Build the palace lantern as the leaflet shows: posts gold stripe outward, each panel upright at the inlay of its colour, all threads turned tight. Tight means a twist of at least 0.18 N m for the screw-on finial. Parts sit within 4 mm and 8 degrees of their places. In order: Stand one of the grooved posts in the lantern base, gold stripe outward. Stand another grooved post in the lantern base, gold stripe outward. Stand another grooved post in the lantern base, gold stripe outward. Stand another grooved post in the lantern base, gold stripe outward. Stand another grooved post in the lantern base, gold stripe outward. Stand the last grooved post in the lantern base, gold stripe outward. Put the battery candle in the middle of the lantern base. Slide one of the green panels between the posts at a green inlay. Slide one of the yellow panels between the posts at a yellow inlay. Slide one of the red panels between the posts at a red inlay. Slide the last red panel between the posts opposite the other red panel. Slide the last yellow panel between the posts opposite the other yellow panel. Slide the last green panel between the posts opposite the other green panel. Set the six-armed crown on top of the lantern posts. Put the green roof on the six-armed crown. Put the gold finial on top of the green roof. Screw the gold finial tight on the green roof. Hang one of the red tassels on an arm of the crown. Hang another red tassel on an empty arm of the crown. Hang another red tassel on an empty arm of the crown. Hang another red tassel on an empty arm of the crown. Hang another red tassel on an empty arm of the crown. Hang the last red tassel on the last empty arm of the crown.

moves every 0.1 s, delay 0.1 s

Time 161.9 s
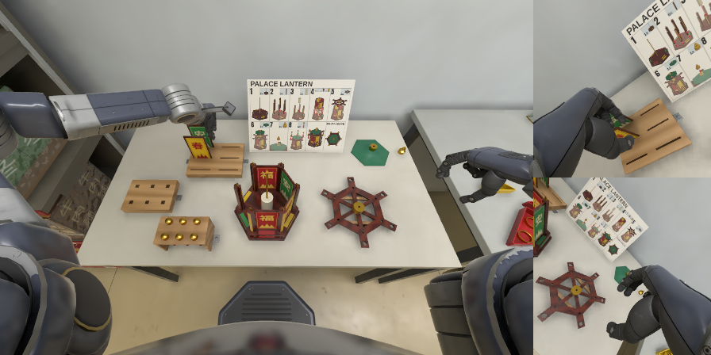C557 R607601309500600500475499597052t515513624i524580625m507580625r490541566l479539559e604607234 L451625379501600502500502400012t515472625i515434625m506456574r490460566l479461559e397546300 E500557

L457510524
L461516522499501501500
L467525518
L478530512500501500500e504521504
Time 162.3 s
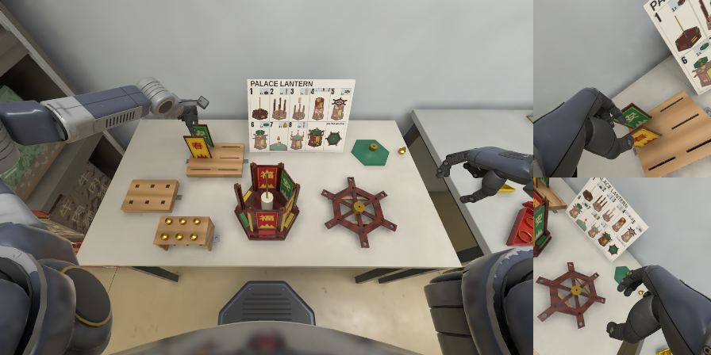C557 R607601309500600500475499597052t515513624i524580625m507580625r490541566l479539559e604607234 L434633389500600500499500400012t515472625i515434625m506456574r490460566l479461559e395554299 E500557

L490530505
L498525501
L500519499
L500510498
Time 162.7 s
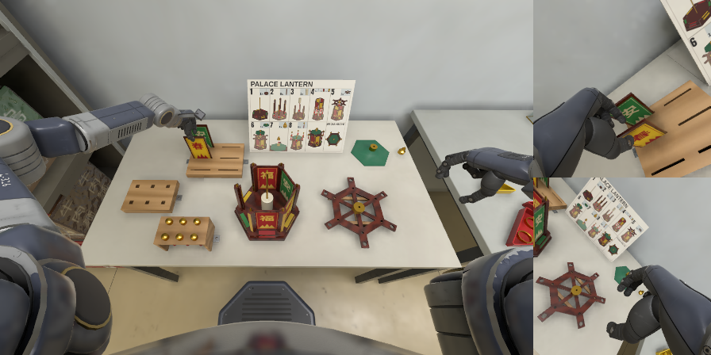C557 R607602308500600500475499597052t515513624i524580625m507580625r490541566l479539559e603607234 L431645391501600500498500400012t515472625i515434625m506456574r490460566l479461559e397561301 E500557

L500503498
hold
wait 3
L501499499
hold
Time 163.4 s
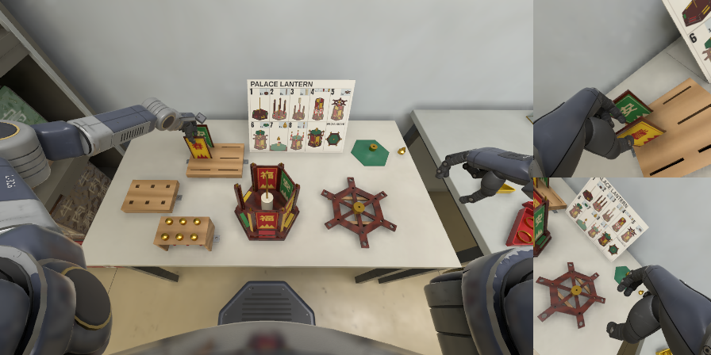C557 R607602309500600500475499597052t515513624i524580625m507580625r490541566l479539559e603607234 L431646391500600500498500400012t515472625i515434625m506456574r490460566l479461559e397562301 E500557

hold
L500499499
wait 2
Lt500494500i501505500
hold
Lt500494500i501506500
